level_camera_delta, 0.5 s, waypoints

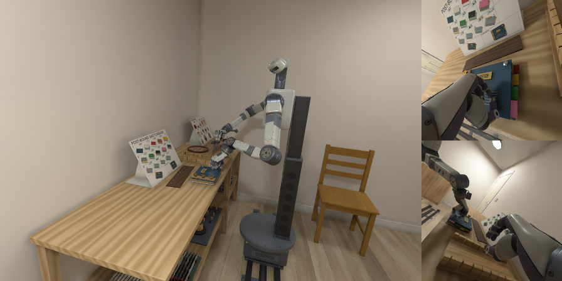R 88 429 1678, -31 76 -57, -36 -65 -67, 14, tips 15 32 124, 24 62 125, 7 61 125, -10 40 66, -21 39 59. L 66 554 1351, 0 100 0, 96 0 29, 3, tips 18 -33 106, 18 -59 108, 6 -43 65, -10 -41 58, -22 -41 53. Base. Camera 590, 1 25 97, 100 -5 0

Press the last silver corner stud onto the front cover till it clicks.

R500500500500500500501t500500500m500500500r500500500l500500500 L498506499500500500497t500495498i501506497m500499498r499498498l500499498 B500500500
